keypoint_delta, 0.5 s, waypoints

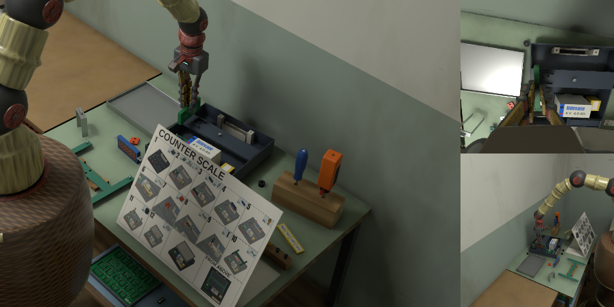R -28 1229 1623, 0 100 0, 85 0 -53, 11. Base. Camera 1367, 5 66 75, 100 -8 0

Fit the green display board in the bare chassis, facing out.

R472450427499499482499499522 B500500500
